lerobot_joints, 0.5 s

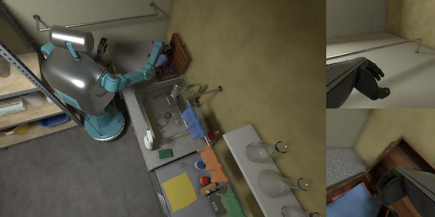R joints 65 22 -23 59 13 -75 32, 699 -361 105, 9 -2 -100, 90 -43 9, 20, tips 15 29 125, 21 64 125, 4 64 125. L joints -6 4 -41 123 63 46 -92, 428 98 191, 97 21 -11, -11 -2 -99, 34, tips 15 -22 124, 21 -71 126, 4 -71 126. Torso joints 342. Base. Camera -371 -678 1278, 42 6 -91, 45 -88 15
{"right_j1.pos": 65.1, "right_j2.pos": 22.1, "right_j3.pos": -23.1, "right_j4.pos": 58.9, "right_j5.pos": 12.5, "right_j6.pos": -75.0, "right_j7.pos": 31.5, "right_grip.pos": 21, "right_thumb_x.pos": 15.0, "right_thumb_y.pos": 29.2, "right_thumb_z.pos": 124.8, "right_index_x.pos": 21.2, "right_index_y.pos": 64.3, "right_index_z.pos": 125.2, "right_middle_x.pos": 4.0, "right_middle_y.pos": 64.4, "right_middle_z.pos": 125.4, "left_j1.pos": -5.7, "left_j2.pos": 3.9, "left_j3.pos": -41.1, "left_j4.pos": 123.4, "left_j5.pos": 63.0, "left_j6.pos": 45.9, "left_j7.pos": -92.4, "left_grip.pos": 35, "left_thumb_x.pos": 14.7, "left_thumb_y.pos": -22.4, "left_thumb_z.pos": 124.3, "left_index_x.pos": 21.0, "left_index_y.pos": -71.3, "left_index_z.pos": 125.7, "left_middle_x.pos": 3.6, "left_middle_y.pos": -71.0, "left_middle_z.pos": 125.8, "t1.pos": 341.9, "forward.pos": 0.0, "left.pos": 0.0, "turn_left.pos": 0.0}

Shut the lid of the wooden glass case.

{"right_j1.pos": 65.0, "right_j2.pos": 27.2, "right_j3.pos": -24.7, "right_j4.pos": 73.4, "right_j5.pos": 15.0, "right_j6.pos": -80.7, "right_j7.pos": 21.6, "right_grip.pos": 31, "right_thumb_x.pos": 14.9, "right_thumb_y.pos": 24.0, "right_thumb_z.pos": 124.8, "right_index_x.pos": 21.2, "right_index_y.pos": 70.3, "right_index_z.pos": 125.2, "right_middle_x.pos": 4.0, "right_middle_y.pos": 70.4, "right_middle_z.pos": 125.4, "left_j1.pos": -5.7, "left_j2.pos": 3.9, "left_j3.pos": -41.1, "left_j4.pos": 123.4, "left_j5.pos": 63.0, "left_j6.pos": 45.9, "left_j7.pos": -92.4, "left_grip.pos": 35, "left_thumb_x.pos": 14.9, "left_thumb_y.pos": -22.8, "left_thumb_z.pos": 124.4, "left_index_x.pos": 20.9, "left_index_y.pos": -70.9, "left_index_z.pos": 125.6, "left_middle_x.pos": 3.7, "left_middle_y.pos": -70.2, "left_middle_z.pos": 125.7, "t1.pos": 341.9, "forward.pos": -0.1, "left.pos": 0.0, "turn_left.pos": 0.0}
